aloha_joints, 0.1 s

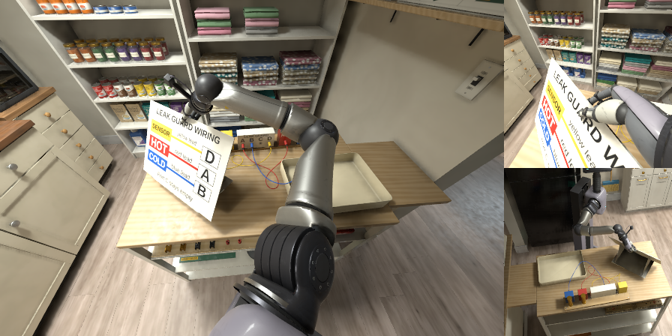R joints 135 82 61 101 77 65 -78, 547 -365 1148, 52 49 -70, 47 -85 -24, 0, tips 14 43 104, 16 56 105, 2 45 108, -10 48 102. Torso joints 802. Base. Head -58 49. Camera 92 -70 1472, 34 -56 -75, -85 -52 0
[2.357, 1.435, 1.070, 1.769, 1.338, 1.131, -1.364, 0.00, 0.014, 0.043, 0.104, 0.016, 0.056, 0.105, 0.002, 0.045, 0.108, -0.010, 0.048, 0.102, 0.802, 0.000, 0.000, 0.000, -1.020, 0.852]

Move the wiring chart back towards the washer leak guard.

[2.372, 1.499, 1.085, 1.727, 1.487, 1.100, -1.660, 0.00, 0.009, 0.072, 0.086, 0.017, 0.050, 0.103, 0.006, 0.016, 0.087, -0.010, 0.048, 0.102, 0.802, 0.000, 0.000, 0.000, -1.020, 0.852]
